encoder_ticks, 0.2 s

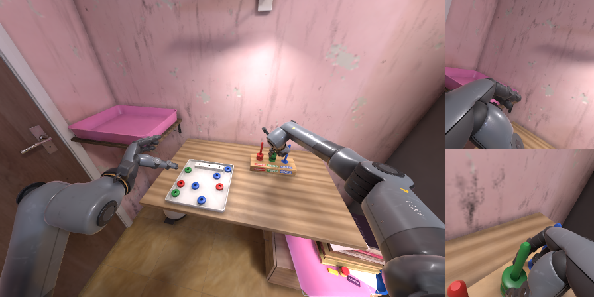R joints 64 53 -58 52 -136 66 -76, 758 -389 92, 37 13 -92, 23 -97 -4, 19, tips 16 22 123, 26 71 125, 6 45 64, -13 42 57. L joints 6 29 6 142 -154 63 -106, 520 116 333, 61 -68 -42, -80 -52 -30, 96, tips 17 13 122, 29 -106 124, 6 -107 125, -18 -107 121. Torso joints 631. Camera 138 -12 603, 81 -11 -58, -13 -99 0
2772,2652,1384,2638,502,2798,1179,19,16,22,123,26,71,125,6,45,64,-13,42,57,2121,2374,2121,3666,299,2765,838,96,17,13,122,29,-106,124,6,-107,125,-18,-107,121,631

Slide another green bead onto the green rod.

2768,2644,1381,2629,498,2788,1184,4,20,42,118,24,50,119,6,45,63,-13,41,58,2121,2374,2121,3666,299,2765,838,96,17,13,122,29,-106,124,6,-107,125,-18,-107,121,631
